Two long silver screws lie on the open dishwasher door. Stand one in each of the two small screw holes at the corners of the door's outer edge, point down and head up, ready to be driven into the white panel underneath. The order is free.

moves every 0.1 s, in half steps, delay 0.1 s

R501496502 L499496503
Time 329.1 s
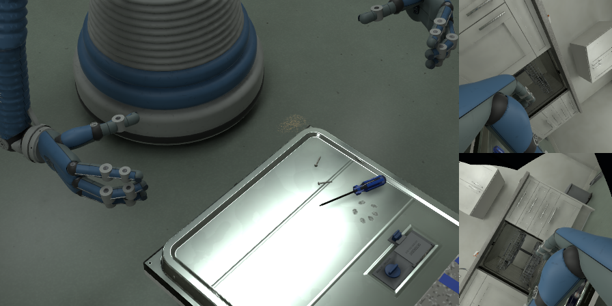C548 R456774492599488512512497401154t526483696i537667699m507668700r478668694e399687531 L608747558428499431431512572154t526517696i537333699m507332700r478331694e599664658

R500500500 L499502503
R500512500e502520503 L499514503e494526501
R500530500e502538503 L499530503e494544501
R499550503e502556508 L498550501e490564503
R500562504e504570516 L498562501e485578506
R499560503e503570517 L500562500e485580506
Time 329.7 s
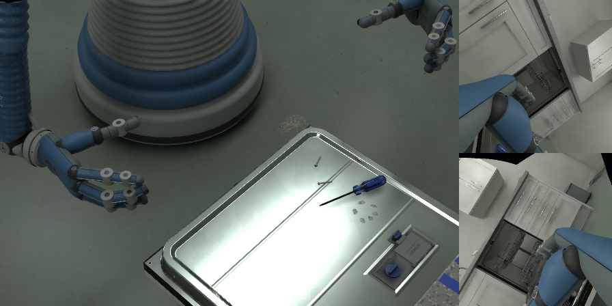C548 R456778492599488513512498401154t526483696i537667699m507668700r478668694e399691531 L608752559428499431431511572154t526517696i537333699m507332700r478331694e598668658

R501556502e503564510 L499556503e490570503
R500550500e501556502 L499550503e496562500
R500548500e502554499 L499548503e497558499
R500548500e500552500 L501548502e496558500
R501546502e499552498 L500548500e496558500
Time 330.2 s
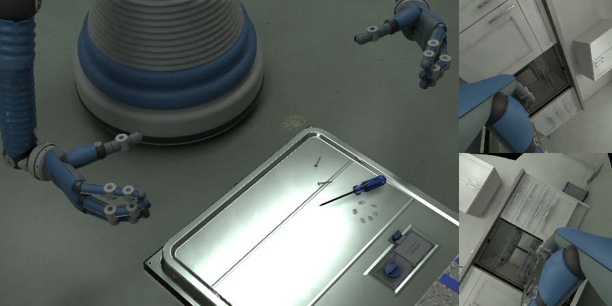C548 R456790492598488513512497401154t526483696i537667699m507668700r478668694e399704533 L608764559428499431431512572154t526517696i537333699m507332700r478331694e597682658

R501540502e499542487 L498540501e505546497
Re499528482 L498526501e509528495
hold
hold
R500496500
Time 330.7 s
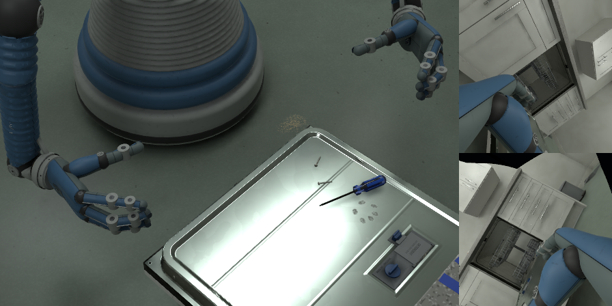C548 R456798492599488512512498401154t526483696i537667699m507668700r478668694e399711530 L608772558428499430431511571154t526517696i537333699m507332700r478331694e599688658

L499498503
hold
hold
hold
Ri497500500m500480499r500493501
Ri494500499m500438484r500457498
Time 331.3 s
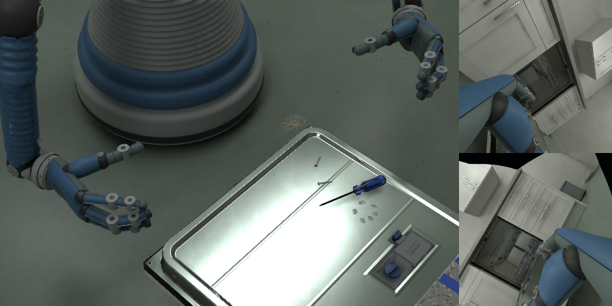C548 R456798492599488512512498401154t526483696i537667699m507668700r478668694e399711531 L608772559428499431431511572154t526517696i537333699m507332700r478331694e599688658

Ri492500499m502413447r502407463
Ri493501499m504433427r503412423
Rm503471444r500455426
Rr501490462
Rm500499493r502498489
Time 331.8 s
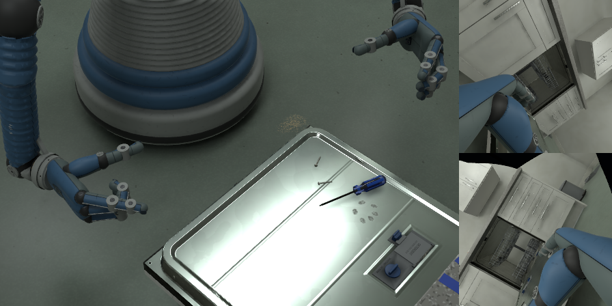C548 R456798492599488512512498401111t526482696i527668697m510571626r480565622e399711530 L608772559428499431431511572154t526517696i537333699m507332700r478331694e599688658

Rm500500498r501500492
R503496501498500501500t500506502i500493502
R510498501498498504500t500512502i500488503r500501497
R524498502495494507500
R541498504491488512500t500512500i500487500
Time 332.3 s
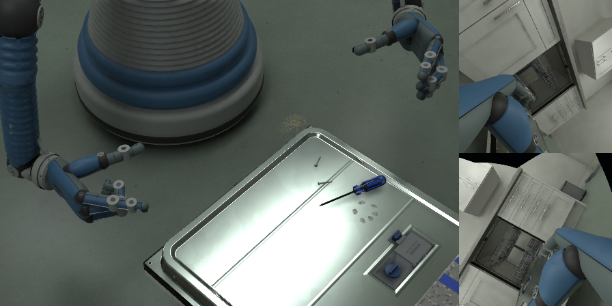C548 R456798492599489513512497401100t527489698i527660700m511570620r482564607e399711530 L608772559428499431431511572154t526517696i537333699m507332700r478331694e599688658

R561498507487484517500t500510500i500489500
R582498506483478523500t500510499i500491499
R600500505480476530500t500510500i500489500
R611500506478472533500t500511500i500489500
R617500507476470534500t500511500i500488500
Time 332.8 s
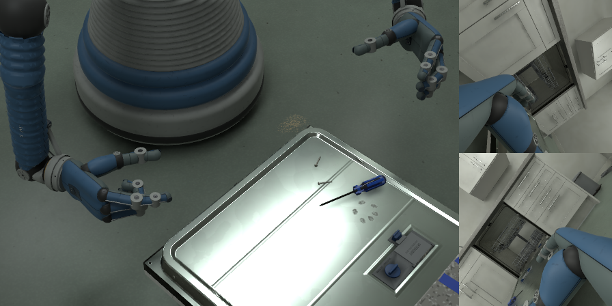C548 R469800494597502523523491403073t527507698i527641700m511570620r482564607e405705523 L608772559428499431431511572154t526517696i537333699m507332700r478331694e599689658

R620500508476468534500t500510500i500489500
R621500510477468536500t500509500i500488497e571426443
R623500511477468536500t500510499i501488489e575422446
R623500511475468537500t500509494i503488480
R625500510475468537500t501509488i503490483
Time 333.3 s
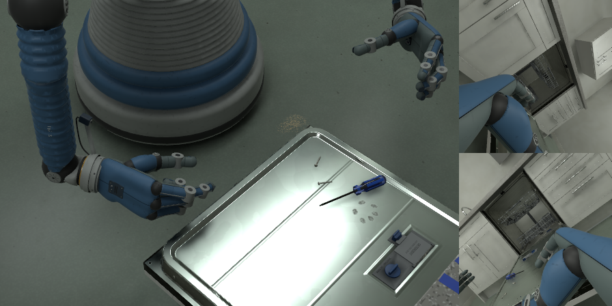C548 R492802496587529539545484412046t527523698i527620695m511570620r482564607e419690511 L608772558428499431431511572154t526517696i537333699m507332700r478331694e598688658

R625500510475468537500t502508485i502490491
R626500511475468537500t501502494i502490498
R627502513474468535500t500503495i501488500
R625502514474470535500t501512492i501495500
R627502513474470535500t501512492i500496500
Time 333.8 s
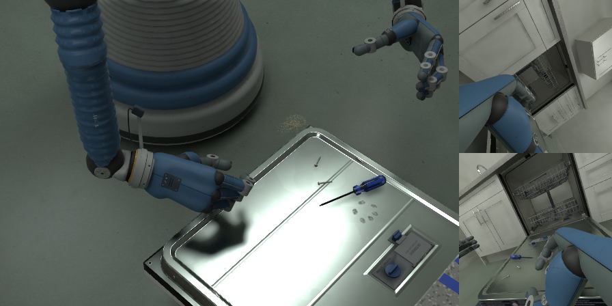C548 R516805500567555550567484427026t528534684i532602678m511570620r482564607e438674505 L608772559428499431431511572154t526517696i537333699m507332700r478331694e599688658

R627500513475470537500t501509496i500498500e617436512
R628500515474470535500t500506499e622438525
R623500513474472535500t500505500e620448533
R615502515475474533500
R601502512479478528500t500503500
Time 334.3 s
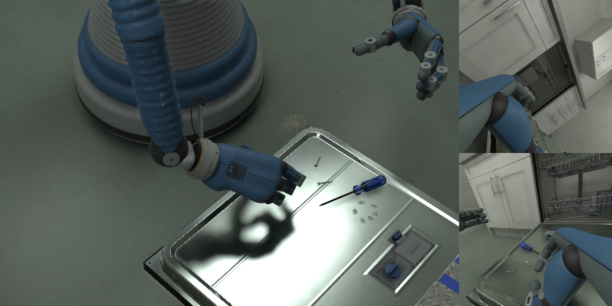C548 R540808503540576550584492446009t529549676i532598679m511570620r482564607e462661508 L608772559428499431431511572154t526517696i537333699m507332700r478331694e599688658

R582500511482482522500t500500499i500498499
R560498508486488515500t501503498i501495498m500500497r500501497
R541496507489494509500t500499500i500499500m499500500r500501500
R521498504491498505500t500504499i500497499m500500498r500500498
Rt500501501i500502501m500500502r500499501
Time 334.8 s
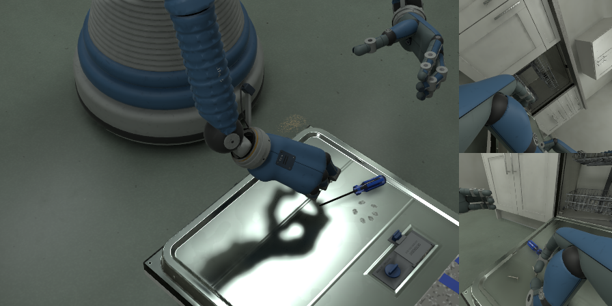C548 R555809505521587545591500458005t530552675i533595677m511570618r482565605e479656516 L608772559428499431431511572154t526517696i537333699m507332700r478331694e599688658

hold
hold
hold
hold
R498496501
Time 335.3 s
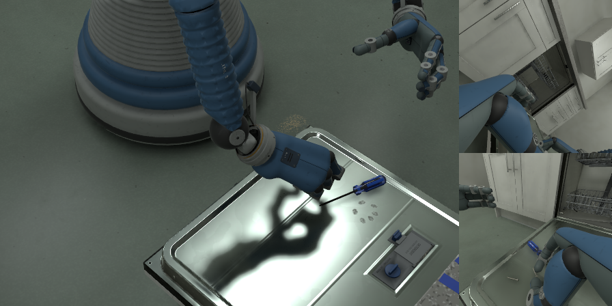C548 R557810505520588544591500458004t530553676i533597678m511570620r482564606e480655516 L608772559428499431431511572154t526517696i537333699m507332700r478331694e599688658

R498494501
R497492502
hold
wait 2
R501500511
R506504519
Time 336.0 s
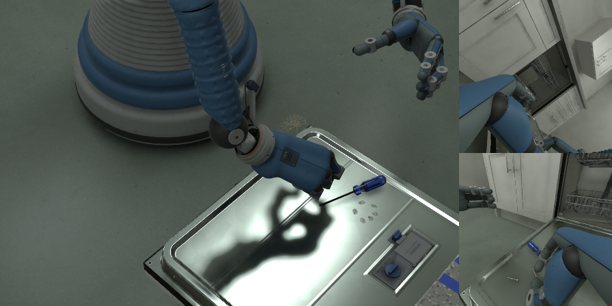C548 R556809505521588543591500458004t530553676i533597678m511570620r482564606e479655516 L608772559428499431431511572154t526517696i537333699m507332700r478331694e599688658

R516510537
R524516546503498501500
R529520555
R530524552
R522526543
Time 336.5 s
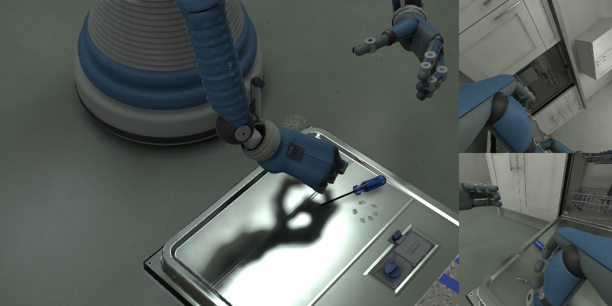C548 R560812513520587545591501458004t530553676i533597678m511570620r482564606e482657518 L608772559428499431431511572154t526517696i537333699m507332700r478331694e599688658

R514528529
R505524513
R501520506
hold
hold
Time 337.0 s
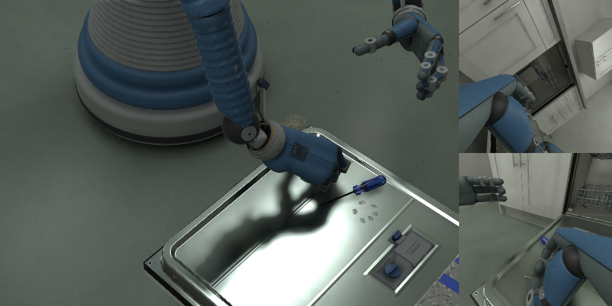C548 R563818517519587545591501459004t530553676i533597678m511570620r482564606e484663522 L608772559428499431431511572154t526517696i537333699m507332700r478331694e599688658

hold
hold
R498504501
R500510500
R500516500
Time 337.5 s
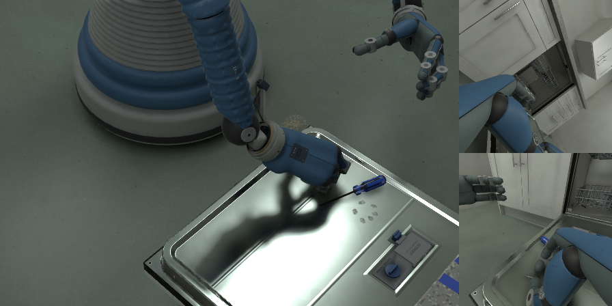C548 R563819517520587545591501458004t530553676i533597678m511570620r482564606e484664522 L608772559428499431431512572154t526517696i537333699m507332700r478331694e599688658

R500516500
R498512501
Rt498500501i499501501
Ri499502501
Rt497500501
Ri499503502
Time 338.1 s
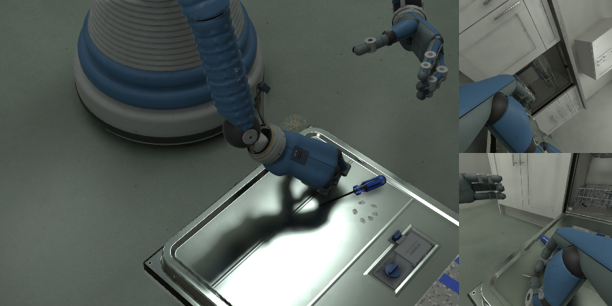C548 R563820517520587545591501459004t531553675i533596677m511570620r482564606e484666523 L608772559428499431431512572154t526517696i537333699m507332700r478331694e599688658

Rt496501502
R495506503i499504502
R493498504
R492496502t495500501i498504502
R494498501t495499501
R494502501i499502502
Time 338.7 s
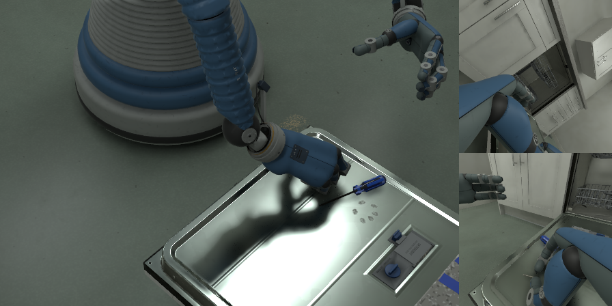C548 R563820517520587545591501458004t529555676i532598679m511570620r482564606e484665523 L608772559428499431431511572154t526517696i537333699m507332700r478331694e599688658

hold
Rt498498501i499501501
hold
Rt498497501
Rt499497501
R494502501i499501500
R494496501t499497501
R494490501i499500500
R494488501t499497501
R495492503t500498501i500499500
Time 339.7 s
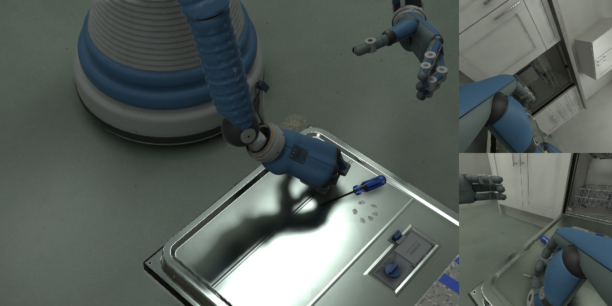C548 R562819517520587545591501458006t528553676i532599679m511570620r482564606e483665522 L608772559428499431431511572154t526517696i537333699m507332700r478331694e599688658

R497498502t501501500
R498504504t502502499i500499499
hold
hold
hold
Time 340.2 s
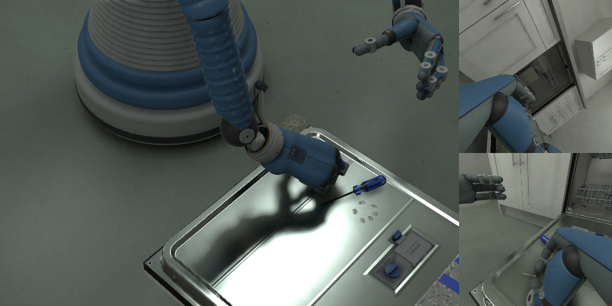C548 R562820517520587545591501459005t529553676i532597679m511570620r482564606e483665522 L608772559428499431431511572154t526517696i537333699m507332700r478331694e599688658

hold
hold
hold
R500496500
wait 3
R498498501t500503500i500496500
R498500501t500504500i501495500
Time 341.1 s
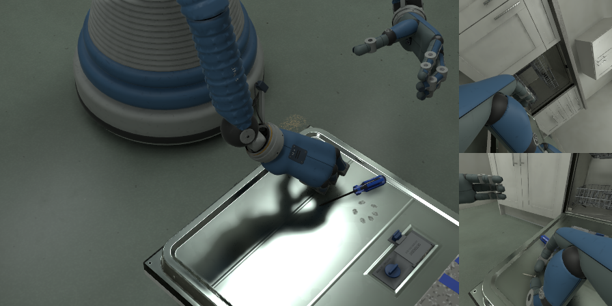C548 R562820517520587545591501459005t529553676i532597678m511570620r482564606e483665522 L608772559428499431431511572154t526517696i537333699m507332700r478331694e599688658

Rt500504500i501495500
Rt500503500i501495500
Rt499503500i500495500
Rt499503500i500495500
Rt499503500i500495500
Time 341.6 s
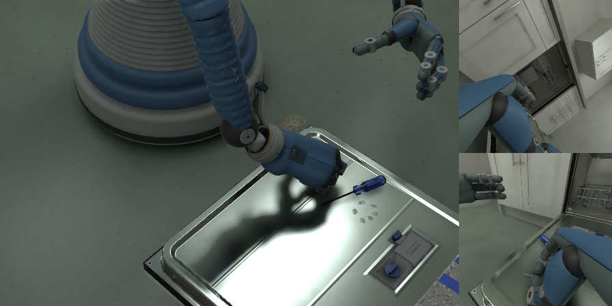C548 R562820517520587545591501459000t530558676i533589679m511570620r482564606e483665522 L608772559428499431431511572154t526517696i537333699m507332700r478331694e599688658

Rt499503500
Rt499504500
Rt499504500
Rt499500500i500498499m500500499
Rt500501499i501496498m500500496r500501496
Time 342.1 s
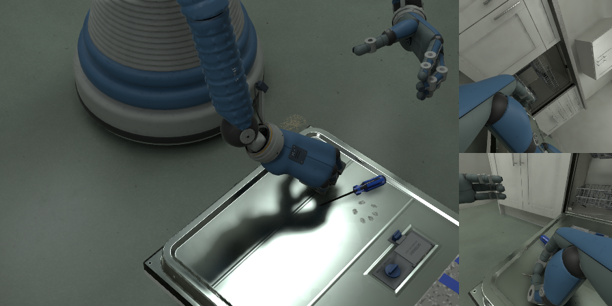C548 R562820517520587545591501458000t530562676i533586679m511570620r482564606e483665522 L608772559428499431431511572154t526517696i537333699m507332700r478331694e599688658

R498498501t500502498i501495497m500499495r500500495
R497494502t500503499i501495498m500499495r500500495
R497488502m500500495r500500495
R498480501i501496498m500500495r500501495
R501470502t500502499i500498499m500500495r500501496e497482490
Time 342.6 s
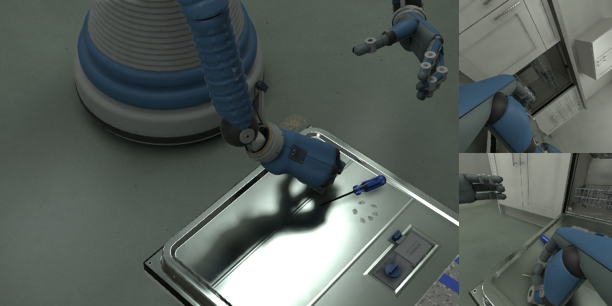C548 R562819517520587545591501458000t530560676i534585679m511569612r482565598e483665522 L608772559428499431431511572154t526517696i537333699m507332700r478331694e599688658

R499458503m500501496r500502497e499470487
R499452503t500503499r500501499
R498452501
R498462501i501497498m500501499r500501499
Rt501504498m500501498r500501498
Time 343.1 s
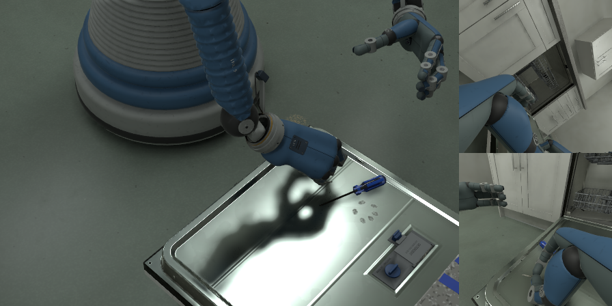C548 R562812517520587544591500458000t530560676i533585679m511570607r482567595e483657519 L608772559428499431431512572154t526517696i537333699m507332700r478331694e599688658

R498488501i501496498m500501497r500501497
Rm500500496r500501497
Rt500503499i500497499m500500498r500501499
Rt500502499i500498499m500499502r500499502
R499496503m500499504r500499504
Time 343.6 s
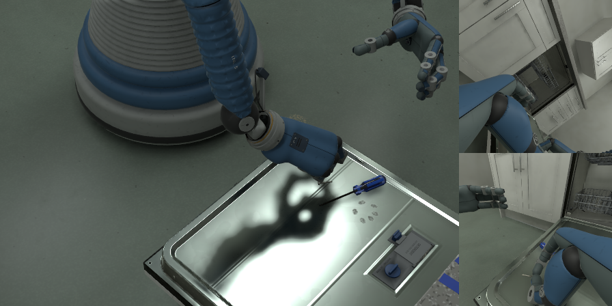C548 R562810517520587545591501458000t530560676i534585679m511571603r482568592e483654518 L608772559428499431431511572154t526517696i537333699m507332700r478331694e599688658

R499494507496498500500m500499504r500499504
R500492512491496500500m500500503r500499503
R501486522484490500500
R500482532478486501500
R502476545470480503500
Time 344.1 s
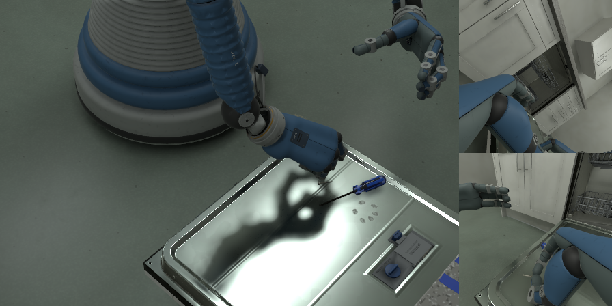C548 R562809519519589541592498461000t530560676i533585679m511570608r482566597e484652518 L608772559428499431431512572154t526517696i537333699m507332700r478331694e599688658

R500474553465476504500t501503499r500500499
R500474560461474504500t501503498i501497498m500500499r500501498
R499474563459472505500t501504498m500501497r500501497
R498474565459472505500i501496498m500501496r500501497
R499474563460472507500i500496498m500501496r500501497
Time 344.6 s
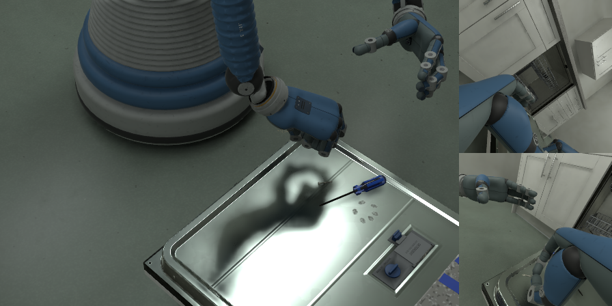C548 R562805528513597518597491477000t530560676i534585679m511571606r482567594e494641525 L608772559428499431431512572154t526517696i537333699m507332700r478331694e599688658

R499478563460472507500m500501497r500501497
R498482561458472508500m500500497e580474600
R498488561457472506500e565480590
R498496561457472506500e554494582
R498504561459472505500e547504579
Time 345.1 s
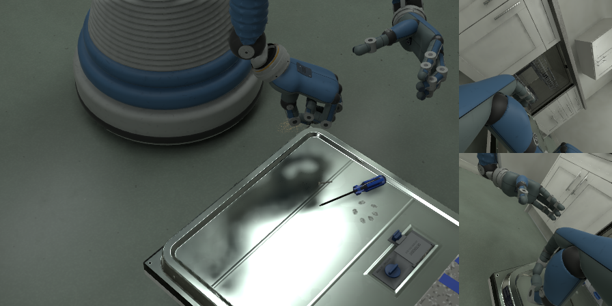C548 R561802538510599491600490498000t530560676i533585679m511572601r482568591e511632544 L608772559428499431431512572154t526517696i537333699m507332700r478331694e599688658

R499512563459472505500e543518577
R496516562459474505500e539526577 Le497510502
R496518562459474505500e533530571
R497516559459474505500e526534561 Le487514505
R497520559459474505500e515544542
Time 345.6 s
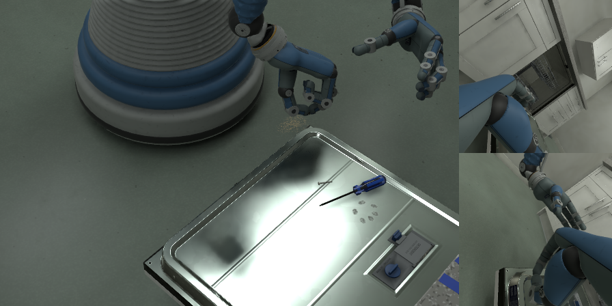C548 R560804548511593465598495519000t530560676i533585679m511572601r482568591e519634560 L608772559428499431431511571154t526517696i537333699m507332700r478331694e599688657

R494522559459474505500e506550527
R497522552461476504500i501497499e499552510
R500522544467478503500m500500502r500500501e494554501
R506524531473482501500t500502499i500498499m500500504r500499503e490550490
R512522514484488500500m500499505r500499504e487546485
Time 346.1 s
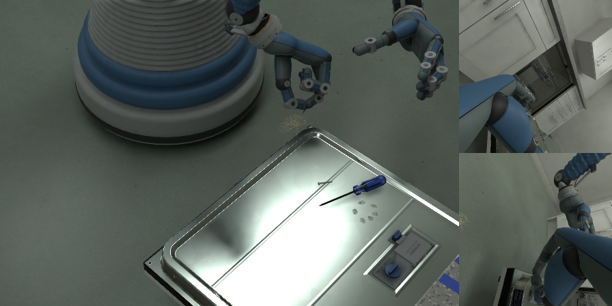C548 R560808558516580443594506535000t530561676i534585679m511571602r482568591e521642567 L608772559428499431431511572154t526517696i537333698m507332700r478331694e599688657

R514522501491492500500m500499505r500499504e483538475
R513516495r500499503e482532473
R509512495t501503499r500499501e481522467
R504504495m500500499r500500499e485516474
R503500498t501504498i501497498m500501498r500501498e491512484
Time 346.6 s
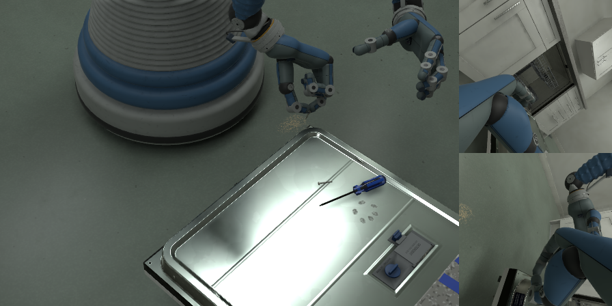C548 R563812558519577438592508538000t530561676i533585679m511570608r482566596e519649563 L608772559428499431431511572154t526517696i537333698m507332700r478331694e599688657

Rt500503499e495506491
Rt500502499i500498499
Rm500499502r500499501
Rr500499502
R500500500m500500503r500499502e496508493
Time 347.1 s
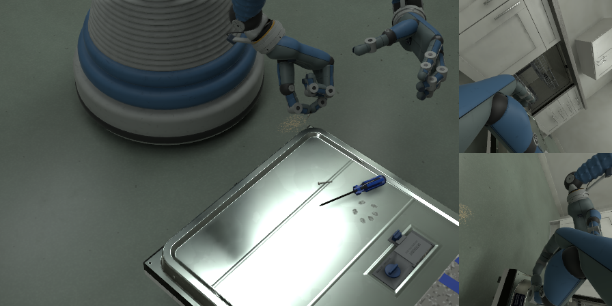C548 R563813558519577439592508539000t530561676i533585679m511570607r482567595e518650561 L608772559428499431431511572154t526517696i537333698m507332700r478331694e599688658

R502506499498498501500e490516487
R503514498498496501500e487520482
R505518497498494504500e484526479
R507518496r500500501e482528476
R509514495m500500499r500501500e480524472
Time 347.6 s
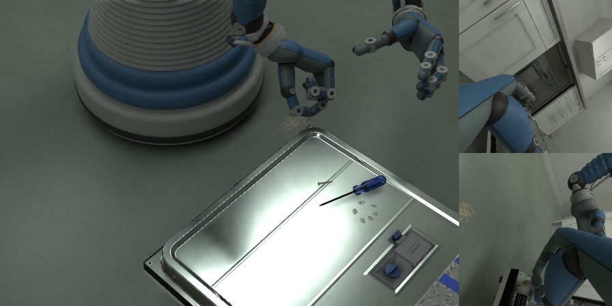C548 R564815557519577439591510540000t530561676i533585679m511571609r482566597e517652559 L608772559428499431431511572154t526517696i537333698m507332700r478331694e599688657

R509510495t501503499i501497499m500500498r500501499e479522471
R506506494t501504498m500500497r500501497e479520471
R506502494i501496498m500500496r500501496e481516474
Rt500503499i500498499r500500498
Rt500502499m500500501r500499501
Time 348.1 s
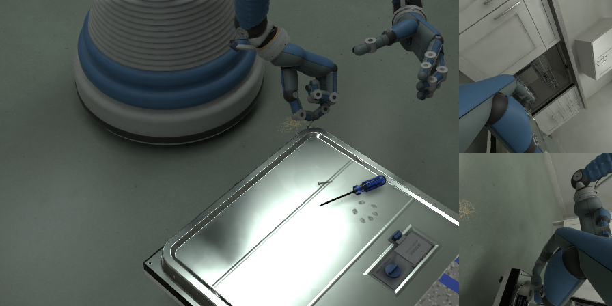C548 R566817556519576438591511541000t530561676i534585679m511571605r482568593e513656554 L608772559428499431431511572154t526517696i537333698m507332700r478331694e599688657

Rr500499502
Rm500500503r500499502
Rm500500503r500500502
hold
R500498500e493508492
R502500499e489510485
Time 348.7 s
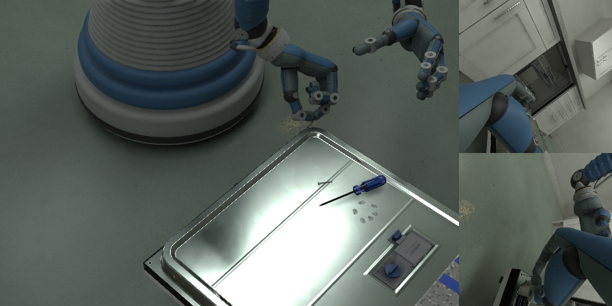C548 R566818556519577439591510541000t530561676i534585679m511571609r482567597e512656553 L608772559428499431431511572154t526517696i537333698m507332700r478331694e599688658

R503500498e483516478
R504502495e480520477
R504502495e482518480
R504502495e490512490
R505500497
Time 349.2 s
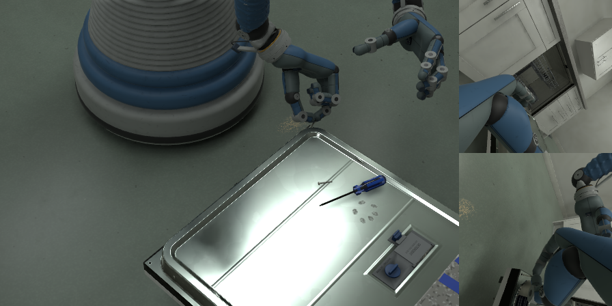C548 R567818556519577439591510541000t530561676i534585679m511571609r482567597e510658550 L608772559428499431431512572154t526517696i537333698m507332700r478331694e599688658

R504500495499498498500
R503500498498498497500e494514497
R500500500496500493500e485524490
R495500503491500489500e474542483
R491500505488500486500
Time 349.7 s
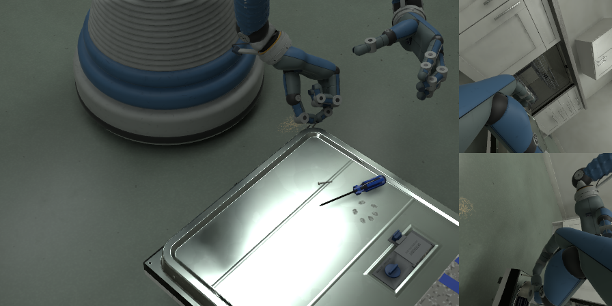C548 R568819555521575438591509541000t530561676i534585679m511571609r482567597e509660549 L608772559428499431431511572154t526517696i537333698m507332700r478331694e599688657

R489502509486500483500
R489502509485500481500
R491504508485500481500t501503499m500500499
R492502507486500483500i501497498m500500498r500500498
Rt501504498m500500496r500501497
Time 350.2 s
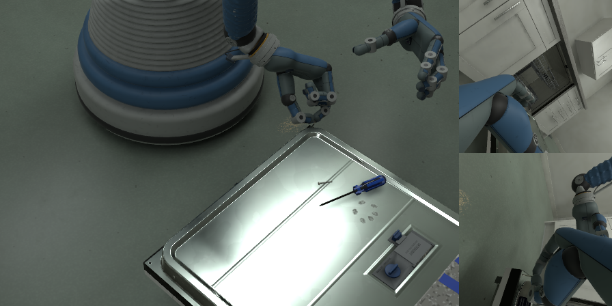C548 R566819556529567431591502541000t530561676i534585679m511571609r482567597e506669549 L608772559428499431431511572154t526517696i537333698m507332700r478331694e599688657

Ri501496498m500501496r500501496
Ri500496498m500501496r500501497
Rm500501497r500501497
Rt500503499i500497499m500500499r500500499
Rt500502499i500498499m500499502r500499502
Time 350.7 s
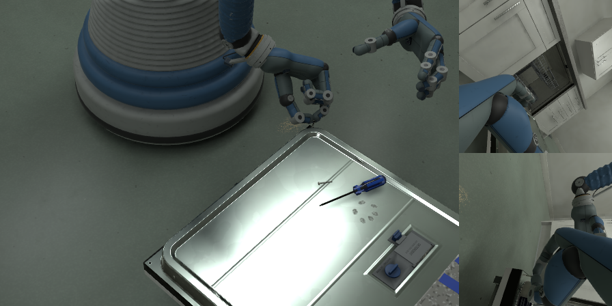C548 R566819556531563429591500541000t530561676i533585679m511572603r482568591e505673551 L608772559428499431431511572154t526517696i537333698m507332700r478331694e599688657

R498498501496500498500m500499504r500499504
R497500502494500494500m500499505r500499504e490524506
R493502504491500492500r500499503
R491504505489500488500
R493502504490498487500
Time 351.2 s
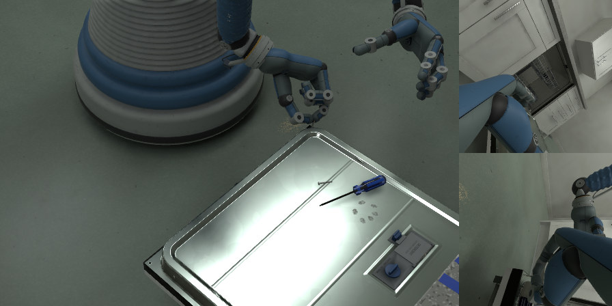C548 R566820557533560427591499540000t530561676i533585679m511570608r482566596e504675552 L608772559428499431431512572154t526517696i537333698m507332700r478331694e599688658

R496504505
R498502501t501503499
Ri501497499m500500499r500500499
Rr500501498
Rt500502499i500498499r500500499
